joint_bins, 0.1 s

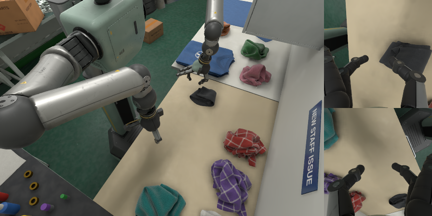R joints 122 54 -120 137 -74 8 20, 383 -245 945, 2 0 -100, -87 50 -2, 59, tips 0 -39 145, 23 100 132, 0 38 147, -23 103 129. L joints 106 40 -119 120 -70 13 -7, 400 190 874, -20 -2 -98, 97 10 -20, 42, tips 0 32 144, 23 -100 132, 0 -28 146, -23 -103 129. Torso joints 706. Base. Camera 608 -506 1592, -32 49 -81, 87 49 -4

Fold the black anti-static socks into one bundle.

128 128 128 128 128 128 128 121 128 128 128 128 128 128 128 128 128 128 128 128 128 131 128 125 129 130 135 58 128 128 128 128 128 128 128 128 128 128 128 128 128 128 128 128
